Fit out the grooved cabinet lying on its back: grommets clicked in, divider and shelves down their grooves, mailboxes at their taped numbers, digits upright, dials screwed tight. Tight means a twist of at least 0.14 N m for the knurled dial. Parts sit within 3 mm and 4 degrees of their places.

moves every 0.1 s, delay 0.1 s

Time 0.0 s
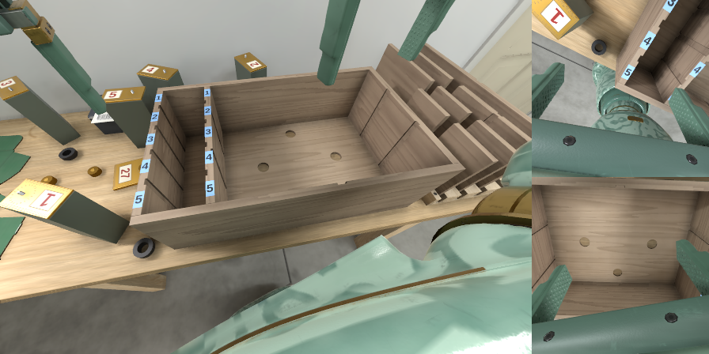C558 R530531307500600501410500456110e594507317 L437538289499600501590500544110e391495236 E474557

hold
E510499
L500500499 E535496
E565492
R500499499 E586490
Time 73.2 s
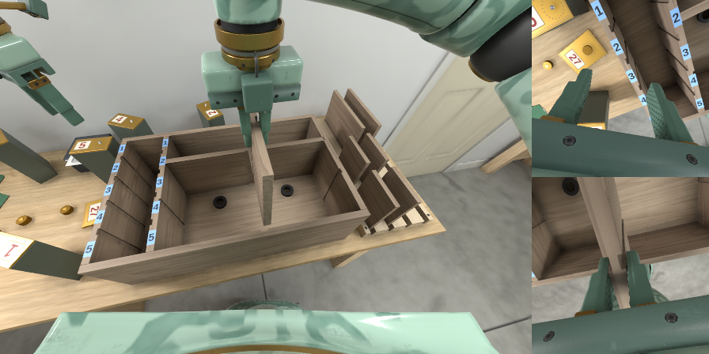C555 R496560309501600501598499521015e567518305 L405559324501600500589500454058e372523263 E500554

R500500500
hold
hold
R499504499
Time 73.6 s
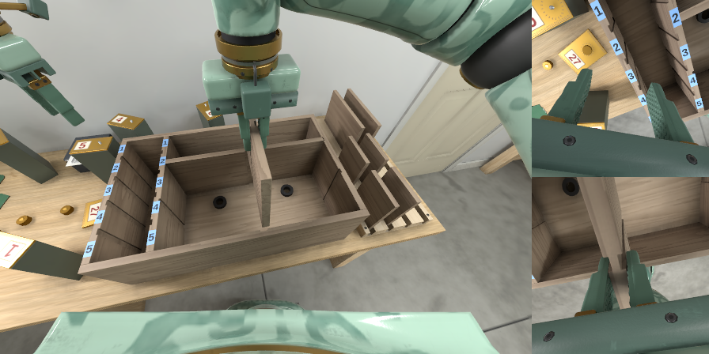C555 R496561309500600500598500521015e567521306 L405559324501600500589500454058e371523263 E500554

R497509499501500500500
R497510499
R498509499
R499509499
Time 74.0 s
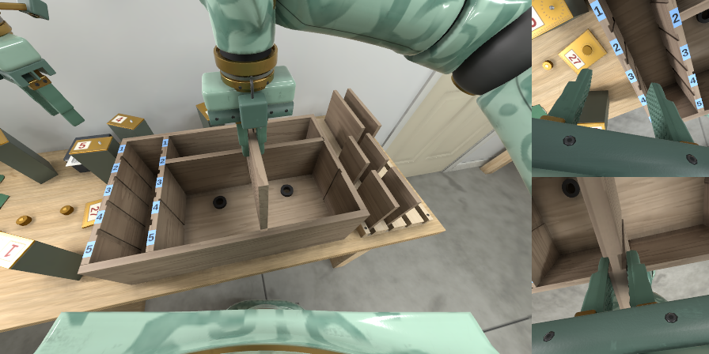C555 R495565309500600501598499521015e566523307 L405559324501600500589500454058e371523263 E500554

R500508499
R500504499
hold
hold
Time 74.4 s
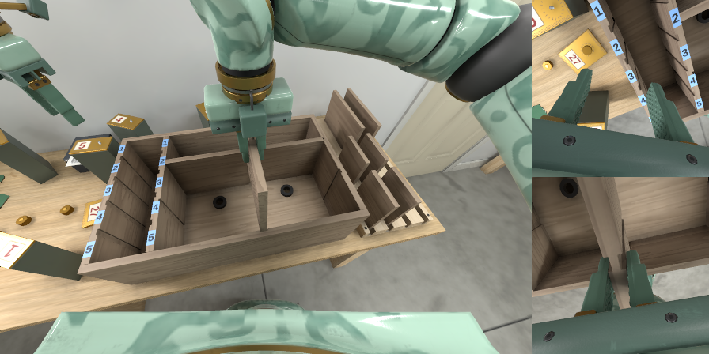C555 R495568308501600501598499521015e566525307 L405559324501600500589500454058e371523263 E500554

hold
R500513500
R500529500
R500539499500501500500
R500541500
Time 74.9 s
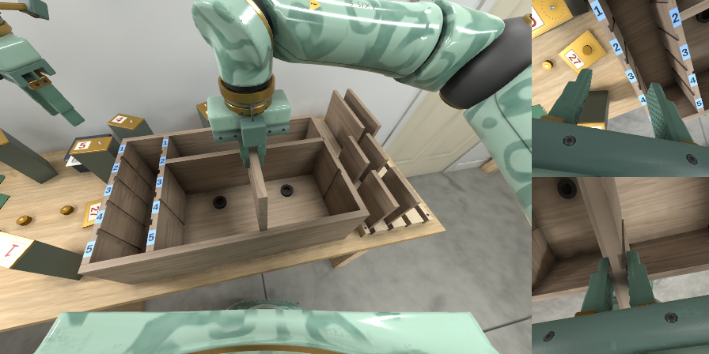C555 R495575308501600501598499521015e566529308 L405559324501600500589500454058e371523263 E500554

R500541500
R500541499
R500539499
R500533499
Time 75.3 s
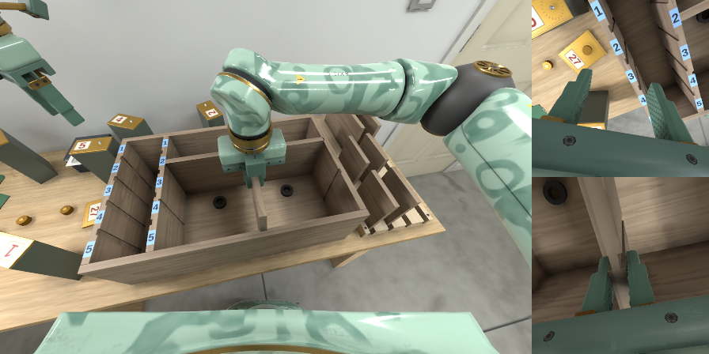C555 R495593308501600501598499521015e567541308 L405559324501600500589500454058e371523263 E500554

R500524500
R500516500
R500512500
R500509500
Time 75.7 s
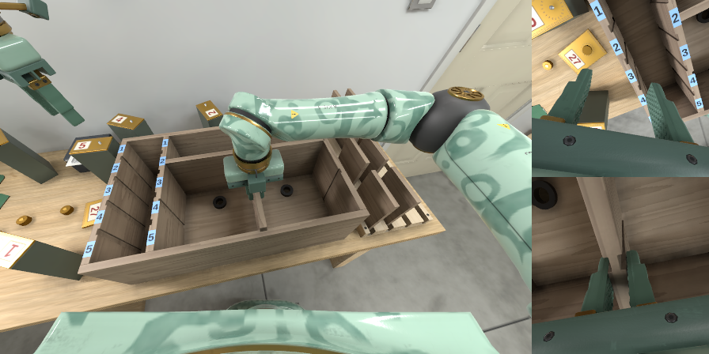C555 R495606308501600501598499521015e567549307 L405559324501600500589500454058e371523263 E500554

R500505500
hold
hold
R500504500499501500525
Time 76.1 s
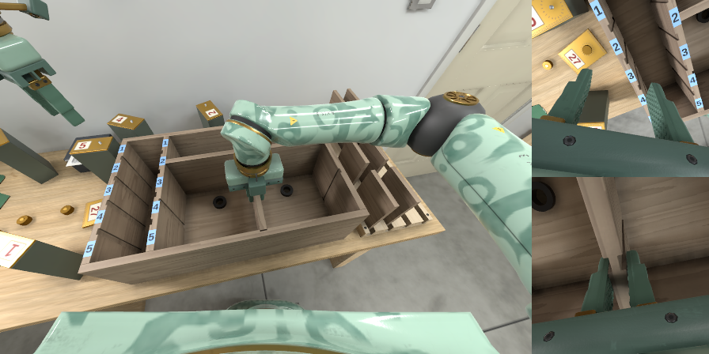C555 R495607309501600502598499522015e567549307 L405559324501600500589500454058e371523263 E500554

hold
hold
R500499499
R500497499
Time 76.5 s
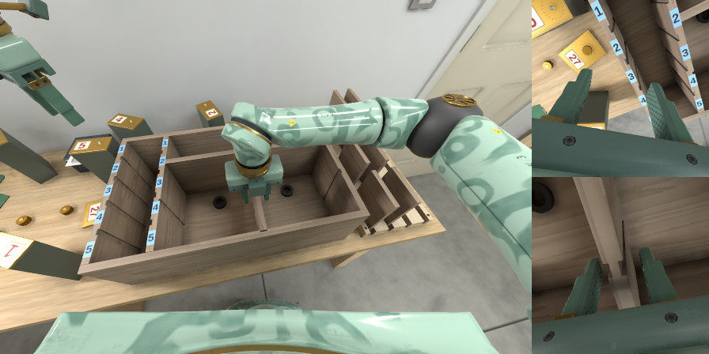C555 R495608308501600501598499521040e567550307 L405559324501600500589500454058e371523263 E500554

R500489499e499497501
R500479499e500491501
R500470499
R501465499
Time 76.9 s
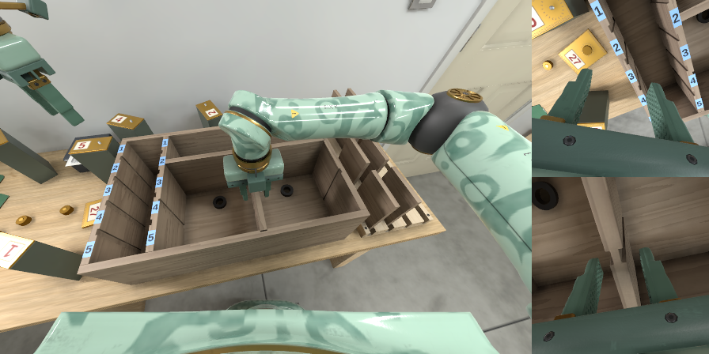C555 R495600308501600501598499521040e567546308 L405559324501600500589500454058e371523263 E500554

R501468499
R500473499499500500500
R500484499
hold
